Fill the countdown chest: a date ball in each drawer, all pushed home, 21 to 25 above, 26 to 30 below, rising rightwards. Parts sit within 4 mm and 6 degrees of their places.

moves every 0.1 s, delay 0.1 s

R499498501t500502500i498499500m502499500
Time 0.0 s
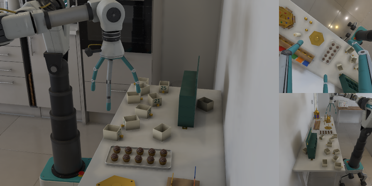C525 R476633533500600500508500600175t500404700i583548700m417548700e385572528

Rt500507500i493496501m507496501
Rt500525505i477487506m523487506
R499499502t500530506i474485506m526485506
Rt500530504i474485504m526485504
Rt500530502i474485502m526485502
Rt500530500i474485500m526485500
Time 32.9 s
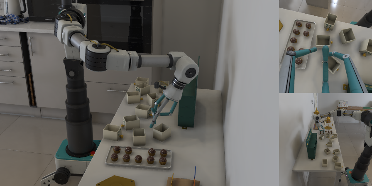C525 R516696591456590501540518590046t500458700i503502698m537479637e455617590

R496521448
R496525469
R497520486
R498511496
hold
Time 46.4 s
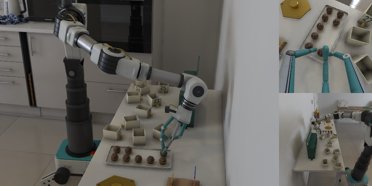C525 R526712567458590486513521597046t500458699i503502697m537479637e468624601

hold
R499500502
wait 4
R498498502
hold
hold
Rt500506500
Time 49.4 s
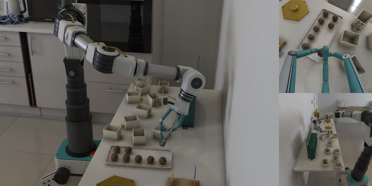C525 R523704575459590485510520597041t500464699i502502698m537479637e463622596

R479480575503490500500e483492488
R478484578503489501500e490494493
R478486579504488501500
R479486579504488501500e501495500
R479486579504488501500e507491503
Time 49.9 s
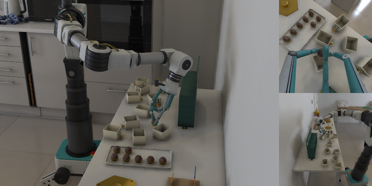C525 R515697606462591482494517598041t500464699i502502698m537479637e456618591

R479486580504488501500e515490508
R478487579503489502500e518485510
R478489579503489502500e523486514
R479492577503490501500e526490517
R481500569503492501500
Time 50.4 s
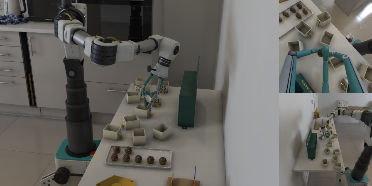C525 R506692638464591479477513596041t500464699i502502698m537479637e462613594

R484509556502494501500
R489517538
R493521522
R497516510
R498509504501500500500
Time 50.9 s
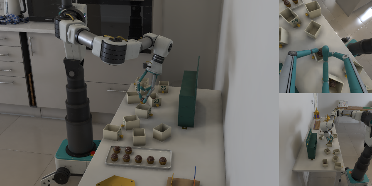C525 R501698656465591478470511595041t500464699i502502698m537479637e470615601

hold
hold
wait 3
R500499501
R500499500
hold
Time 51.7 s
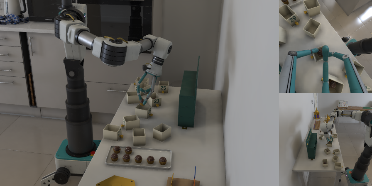C525 R501699657465591479470510595041t500464699i502502698m537479637e471616601

hold
R499499501
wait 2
R500508501
R500516501
R499523501
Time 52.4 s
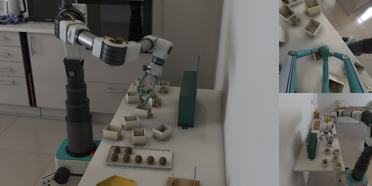C525 R501701657465591479470510595041t500464699i502502698m537479637e471616601

R499525501
R499522501
R499518501
R500511501
hold
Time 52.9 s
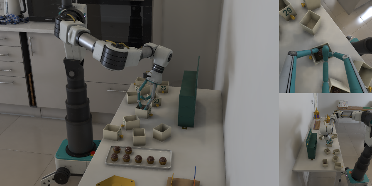C525 R501710656464591479470510595041t500464699i502502698m537479637e471621602

R499501501
hold
hold
Rt500492500i502500500
Rt500488500i503500501
Rt500487500i504500501
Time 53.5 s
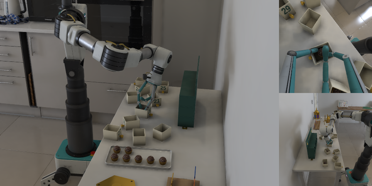C525 R501711657465591479470510595044t500460699i503501698m537479637e471622602

Rt500492500i503502501
Rt500498500i501505501
Rt500505501i499508501
hold
Rt500505500i499502500
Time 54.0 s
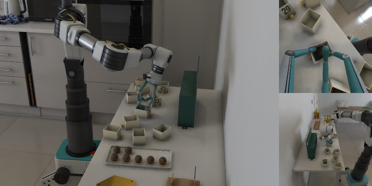C525 R501711656465591479470510595046t500458700i503502698m537479637e471622602

Rt500504499i499499500
Ri499497499
Rt500499500i498496499
Ri499498500
Ri500501500
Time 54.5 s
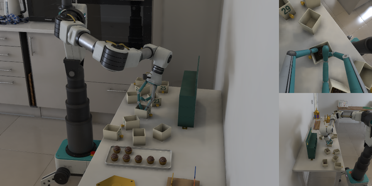C525 R501711656465591479470510595043t500461699i502500697m537479637e471622602

Rt500499500
R499495501t500499500
R499489501t500499500i501501500
R500482501t500499500
R500478501t500499500
R498474495500501500500t500499500e495484494
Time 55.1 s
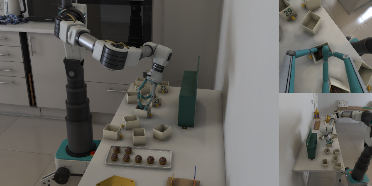C525 R501708657465591479470510595045t500459699i503502697m537479637e471621602

R496470485499502500500e488482488
R494470468499505500500
R490476449498507500500t500499500
R488484432498510500500
R486491423497512500500
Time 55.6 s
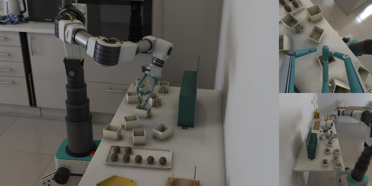C525 R500697645464591480476512596046t500458699i503502697m537479637e464614596

R486495420496513500500
R486498419496513500500e450496476
R486499419496513500500e453495480
R485499418496514500500e458495484
R485499418496513500500e462496487
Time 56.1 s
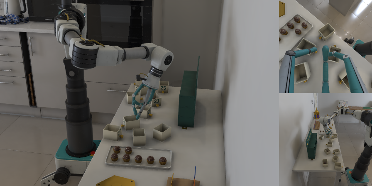C525 R495696611461590484494515599046t500458699i503502697m537479637e444612584

R485500419496513500500
R486505424496511500500
R488512432496509500500
R490520448497506500500
R493525467498504500500
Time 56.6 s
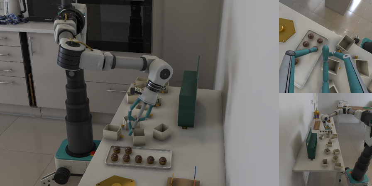C525 R490699579458590487511519597046t500458699i503502697m537479637e431612580

R496523484
R498514495
hold
hold
hold
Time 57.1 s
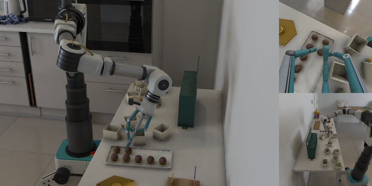C525 R489706572457590487514521597046t500458699i503502697m537479637e431614580

hold
R499505499
R498511497499500499500
R498515497
R498515498
R498514499
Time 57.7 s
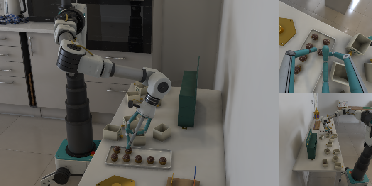C525 R489709572458590486514521597046t500458699i503502697m537479637e431615580

R499513500
R499508500
R499504501
hold
hold
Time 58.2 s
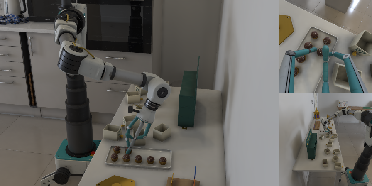C525 R488714571458590486514521597046t500458699i503502697m537479637e432616580

hold
Rt500507500
hold
hold
Rt500505501i500498501
Rt500507501i499497501
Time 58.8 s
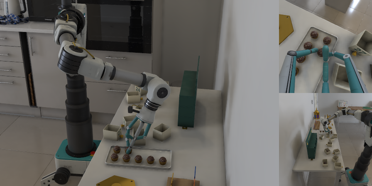C525 R488715571458590486514521597043t500463699i503503698m537479637e432616580

Rt500508500i499495500
Ri498494499
Rt500507498i498493497
Rt500506497i497492496
hold
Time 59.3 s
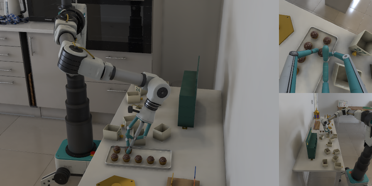C525 R488714571458590486514521597041t500465700i503503699m537479637e432616580

hold
hold
R499492501
R499485502500499499500
R497475505501496499500
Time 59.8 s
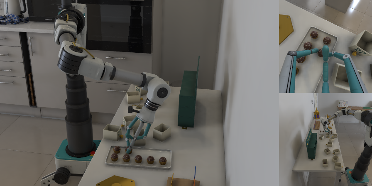C525 R488714571458590486514521597041t500465699i502502697m537479637e432616580

R492467511501493500500
R483463524502488500500
R475464538503483500500
R467467550505478501500
R463470556505476501500
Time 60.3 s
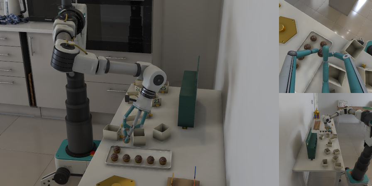C525 R484702577461591483502519598041t500465699i502502697m537479637e424613578

R462474557505476502500
R463479555505478502500
R469491546504482502500
R476504535503487502500
R485516521502492502500
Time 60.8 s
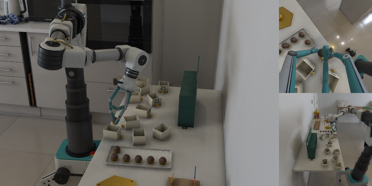C525 R470693598467591477469513594041t500465699i502502697m537479637e412611577

R492521511
R497517505501498501500
hold
hold
hold
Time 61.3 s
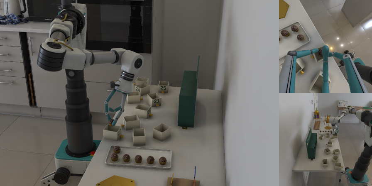C525 R466699604467591476462511592041t500465699i502502697m537479637e413612577

hold
R499507501
R499516501501501499500
R499523501
R500524501
R499522501
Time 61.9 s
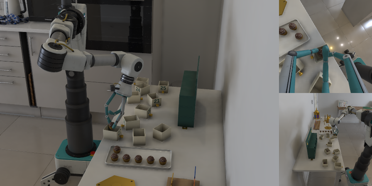C525 R466704604467591477463510592041t500465699i502502697m537479637e413613577

R500517501e505500500
R499510501
hold
R499501501
hold
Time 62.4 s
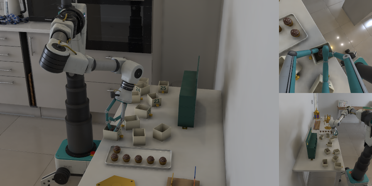C525 R466711604467591477463510592041t500465699i502502697m537479637e415613577

hold
hold
Rt500492500i502499501
Rt500488500i503499502
Rt500486500i504499503
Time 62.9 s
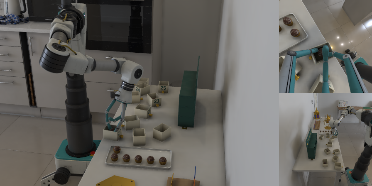C525 R466711604467592477463510592044t500460699i503501698m537479637e415613577

hold
Rt500497500i501504501
Rt500505501i499508500
Rt500511501i497512498
Rt500515500i497513497
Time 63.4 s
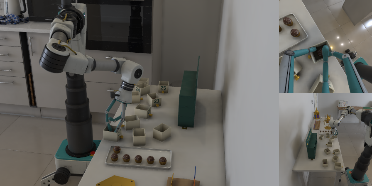C525 R466711603467592477463510592046t500457699i503501698m537479637e415613577

Rt500513499i497509497
Rt500504499i500500499
Rt500494500i503490502
Rt500490500i504485503
Rt500492501i501493502
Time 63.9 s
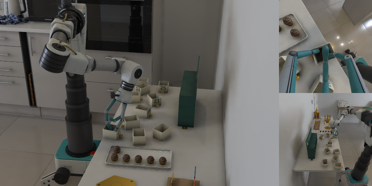C525 R466711604467592477463510592041t500466699i503504697m537479637e415613577

Rt500494501i499500500
hold
Rt500496500
Rt500498499
Rt500500499i500501500
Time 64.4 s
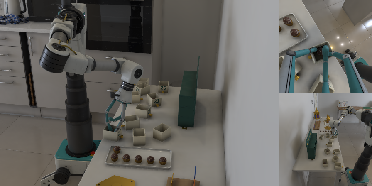C525 R466711604467592477463510592045t500458699i503501698m537479637e415613577

Rt500501499i501502500
Rt500502500i501503501
Ri501503501
Rt500500501
hold
Rt500502501i500499500
Rt500509501
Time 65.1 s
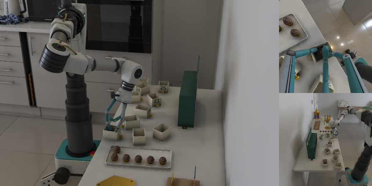C525 R466711604467592477463510592045t500460699i503503698m537479637e415613577

Rt500509501i499498500
Rt500503500
Rt500497499
Rt500495499i499499499
Rt500497499i500500499
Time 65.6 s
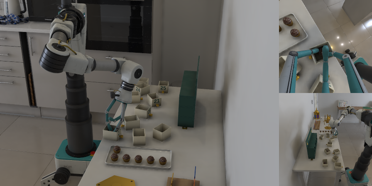C525 R466711604467592477463510592041t500465699i503501698m537479637e415613577

Rt500499500
Rt500501500
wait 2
R499492501
R499486502
R499479502
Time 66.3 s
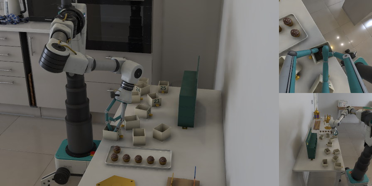C525 R466710604467592477463510592042t500464699i503501697m537479637e415613577

R500476500
R501471496499498500500
R501468490498496500500
R502473476497493499500
R504481461496490498500
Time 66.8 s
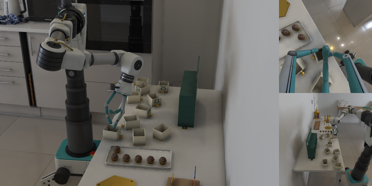C525 R467700601468591475460511591042t500464699i503501697m537479637e412611577

R505489446494487498500
R506496439494485498500
R505505445494487498500
R504515457495489498500
R502523474497492498500
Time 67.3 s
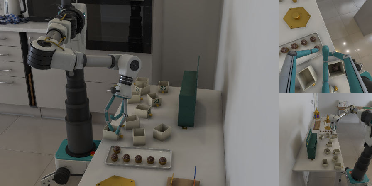C525 R470698579476590464445518582042t500464699i503501697m537479637e403610577

R501525487
R500518495
R499510499499499499500
R499503501
hold
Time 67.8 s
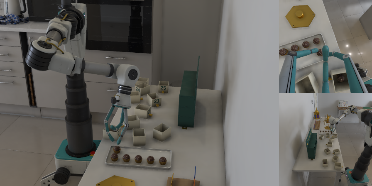C525 R471706573479590461441520578042t500464699i503501697m537479637e402611577

hold
Rt500494501
hold
Rt500495500
hold
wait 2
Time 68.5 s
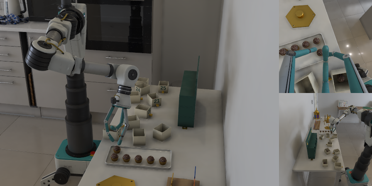C525 R471706573480590461441521578046t500457700i503501697m537479637e402611577

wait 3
R501505499
R503511497
R503515496
R503516497
R501515499
R500513500
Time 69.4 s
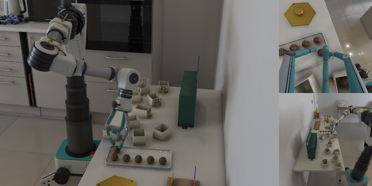C525 R472710572480590461441521578046t500457700i503501697m537479637e405611577

R499509501
hold
hold
hold
hold
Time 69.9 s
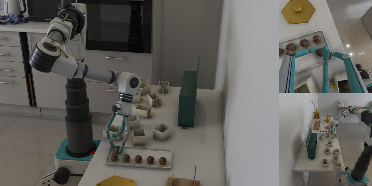C525 R472714572480590461441521578046t500457700i503501697m537479637e406612577

Rt500507500
hold
hold
Rt500506500i500499501
Rt500508499
Rt500509499i500497501
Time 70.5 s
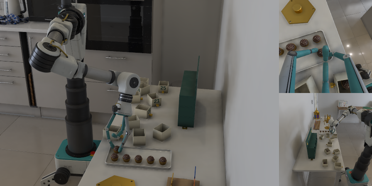C525 R472714572480590461441521578043t500463700i503503698m537479637e406612577

Rt500509499i499495500
Rt500507499i498492498
Rt500505499i497490496
hold
hold
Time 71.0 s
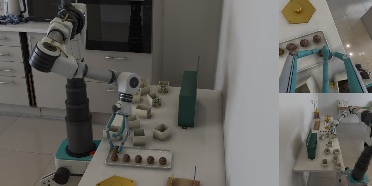C525 R472714572480590461441521578041t500466700i503503699m537479637e406612577

hold
R500492502
R500485504
R503475513500502500500
R505470526500505500500
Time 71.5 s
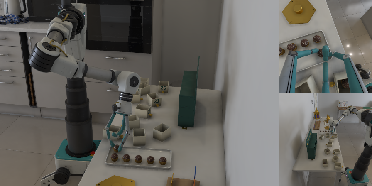C525 R472713572480590461441521578041t500465700i502502698m537479637e405612577

R510469544500508500500
R514472561501511501500
R517477572501514501500e547503502
R518482577501515501500e555501505
R518486578501517501500
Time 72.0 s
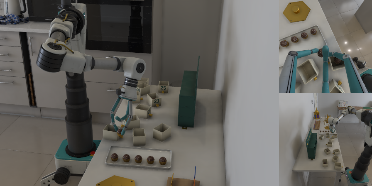C525 R476702591476590464451520585041t500465700i502502698m537479637e415613577

R518488579502517501500
R518490579502519501500
R518491579502519501500
R518492579502520501500e558500522
R517493579503520501500
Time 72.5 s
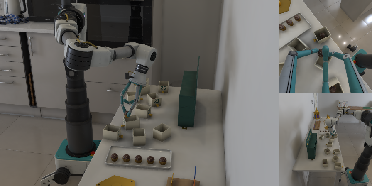C525 R483697624467590473473518595041t500465700i502502698m537479637e441614583

R517493578503521501500
R517493579503521500500
R517492579502520500500
R517492579502520500500e544500532
R517492579503519500500
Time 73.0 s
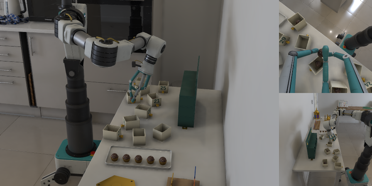C525 R490695657460591486501515599041t500465700i502502698m537479637e464614596

R517493578503519500500
R517493579502518499500
R517494579502517499500
R517496579502516499500e534504543
R516499578502515499500e532506546
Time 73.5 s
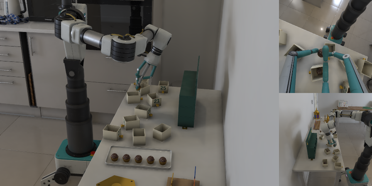C525 R497692691459591500527513595041t500465700i502502698m537479637e482615613

R515505574502514499500e528507545
R513511566502511499500e523511541
R509517547502508499500e515513530
R505520529
R502515513
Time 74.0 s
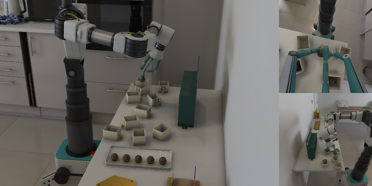C525 R503695720460591509544511589041t500465700i502502698m537479637e493619632

hold
hold
hold
hold
R498508501
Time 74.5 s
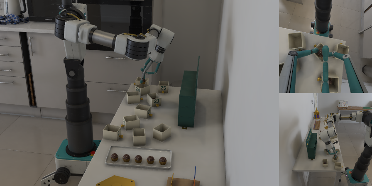C525 R504699724460591510546510588041t500465700i502502698m537479637e494621634

R497516500499499500500
R497524500
R497525501
R498523501
R498518501
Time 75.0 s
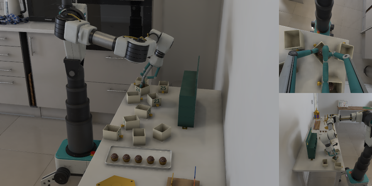C525 R503707723460591509545511589041t500465700i502502698m537479637e494625635

R499512501
hold
hold
R499499501
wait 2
Rt500492500i501499500
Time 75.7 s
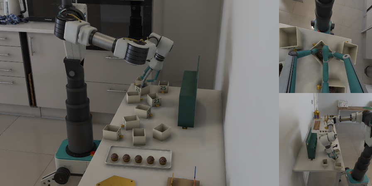C525 R503711723460591509545511589041t500465700i502502698m537479637e493628635

Rt500488500
Rt500487500i502499501
Rt500496500i501500501
Rt500503500i500502501
Rt500510500i499505500
